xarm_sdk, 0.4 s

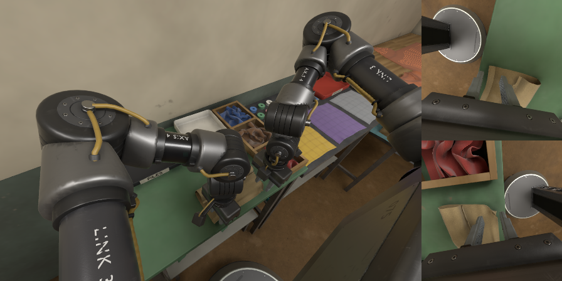R 337 -189 44, 0 0 -100, -100 -4 0, 34. L 347 2 37, 0 0 -100, 100 -1 0, 34. Base. Camera 198 175 615, 52 -43 -74, -60 -80 5
right.set_servo_cartesian([336.8, -189.1, 43.7, -179.9, -0.2, -88.0])
right.set_gripper_position(260)
left.set_servo_cartesian([347.4, 2.4, 37.4, -179.8, 0.1, 89.2])
left.set_gripper_position(266)
base.move(0.0, 0.0, 0.0)

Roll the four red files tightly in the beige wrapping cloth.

right.set_servo_cartesian([337.4, -189.2, 37.6, -180.0, -0.1, -88.0])
right.set_gripper_position(237)
left.set_servo_cartesian([347.7, 2.2, 33.2, -179.7, 0.1, 89.2])
left.set_gripper_position(227)
base.move(0.1, 0.0, 0.0)
